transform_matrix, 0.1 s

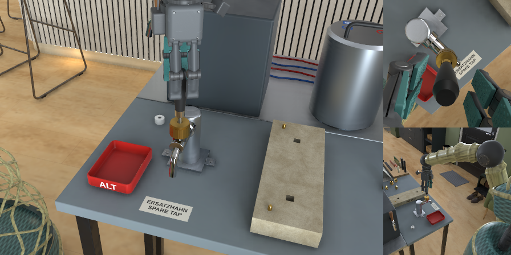R 722 -62 246, 0 0 -100, 39 -92 0, 56. Camera 858 -672 595, -15 80 -59, 98 20 3
matrix: 0.922 0.386 -0.004 0.722 0.386 -0.922 -0.004 -0.062 -0.005 0.002 -1.000 0.246; gripper: 0.056

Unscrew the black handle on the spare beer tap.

matrix: 0.933 0.360 -0.003 0.722 0.360 -0.933 -0.005 -0.062 -0.004 0.004 -1.000 0.245
